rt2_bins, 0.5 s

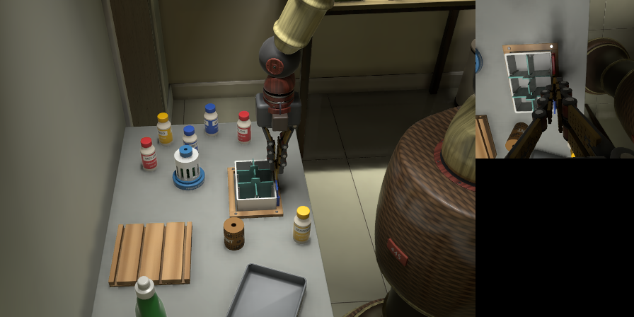R 330 -291 93, 0 0 -100, -92 40 0, 3. Base. Camera 797 497 914, -32 -68 -66, -90 44 -2

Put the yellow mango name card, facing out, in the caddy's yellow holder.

0 128 129 119 128 128 128 255 128 128 128
